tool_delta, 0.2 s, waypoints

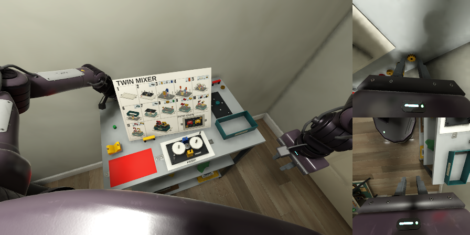R 345 496 160, 0 100 0, -31 0 95, 26. L -293 659 558, 15 94 31, -89 0 45, 35. Base. Head 9 56. Camera 688, 0 83 56, 100 0 0

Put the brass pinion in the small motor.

R500500500 L503500510500500500500 B500500500 E499500
